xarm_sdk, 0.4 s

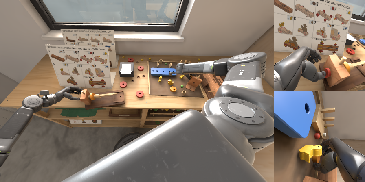R 317 -695 22, -51 -48 -71, 63 -78 8, 41, tips 15 18 124, 21 76 126, 4 72 125, -12 68 122, -27 70 109. L 523 152 64, -23 -70 -67, -95 30 0, 40, tips 15 -19 124, 21 -75 125, 4 -75 125, -12 -75 122, -27 -77 110. Base. Head -27 55. Camera 65 -34 603, 49 -26 -83, -46 -89 1
right.set_servo_cartesian([317.0, -695.5, 21.9, 173.9, 44.6, 34.6])
right.set_gripper_position(362)
right.move_thumb(14.7, 17.9, 124.1)
right.move_index(21.4, 75.7, 125.8)
right.move_middle(4.0, 71.7, 125.1)
right.move_ring(-12.2, 68.4, 121.6)
right.move_little(-27.4, 70.2, 108.9)
left.set_servo_cartesian([523.1, 151.9, 63.9, -180.0, -47.7, -107.7])
left.set_gripper_position(357)
left.move_thumb(15.2, -19.3, 124.4)
left.move_index(21.1, -74.7, 125.2)
left.move_middle(4.1, -74.6, 125.1)
left.move_ring(-12.4, -75.1, 121.7)
left.move_little(-27.5, -77.0, 109.5)
base.move(0.0, 0.0, 0.0)
head.move(-27.2, 55.5)

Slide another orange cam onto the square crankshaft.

right.set_servo_cartesian([325.9, -689.4, 49.7, 173.9, 44.6, 34.6])
right.set_gripper_position(241)
right.move_thumb(14.7, 21.2, 124.1)
right.move_index(20.5, 70.1, 124.7)
right.move_middle(4.0, 71.6, 125.1)
right.move_ring(-12.2, 68.3, 121.6)
right.move_little(-27.3, 70.4, 108.9)
left.set_servo_cartesian([522.9, 151.5, 63.6, -180.0, -47.8, -107.7])
left.set_gripper_position(362)
left.move_thumb(16.9, -19.1, 124.7)
left.move_index(21.9, -74.2, 125.4)
left.move_ring(-12.4, -75.6, 121.6)
left.move_little(-27.5, -76.9, 109.5)
base.move(0.0, -0.1, 0.0)
head.move(-27.3, 55.4)
